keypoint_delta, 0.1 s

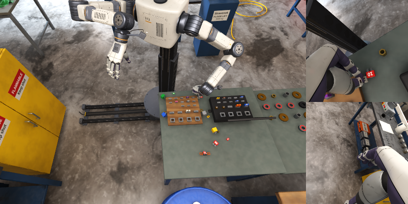R -178 639 569, 0 100 0, -46 0 -89, 96, tips 15 -12 123, 21 106 124, 4 106 125, -13 107 122, -28 104 102. L 316 1117 698, 1 99 -13, 14 -14 -98, 0, tips 14 -41 125, 17 -50 125, 6 -44 69, -10 -40 61, -21 -39 55. Base. Camera 2019, -3 86 50, 100 4 0

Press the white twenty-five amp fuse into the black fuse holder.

R500500500 L500483500t502484495i503515495m500500497r500500497l500499498 B500500500
